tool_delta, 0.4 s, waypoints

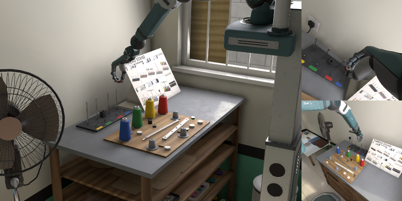R -162 628 2057, 0 100 0, -82 0 57, 13, tips 15 31 124, 24 61 125, 6 57 125. Base. Camera 846, 0 34 94, 100 0 0

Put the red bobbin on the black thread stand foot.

R500500541500500500487t502509498i499494499m500497499 B500500500
